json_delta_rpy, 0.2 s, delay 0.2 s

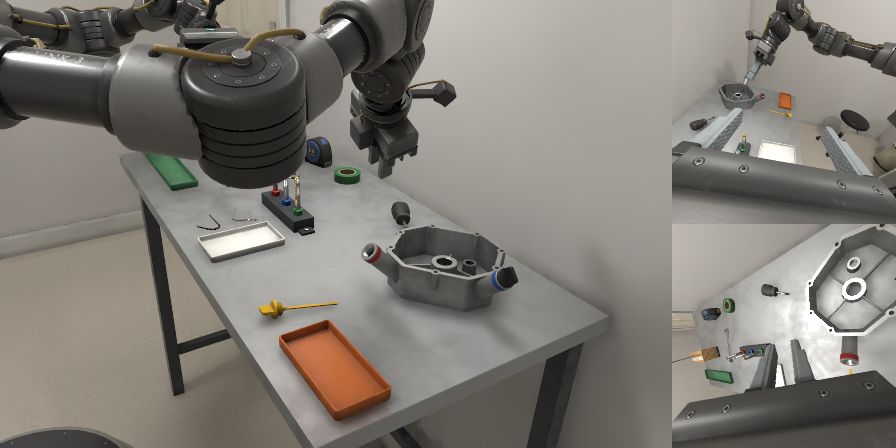R 646 -291 193, 30 47 -83, 3 -87 -48, 20. L 528 41 291, -5 -96 -27, -100 4 4, 110. Camera 181 -959 499, 45 77 -45, 87 -50 1

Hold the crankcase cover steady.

{"right": {"position": {"x": 15.9, "y": 1.8, "z": -14.9}, "rotation": {"roll": -6.8, "pitch": -0.1, "yaw": -1.8}}}
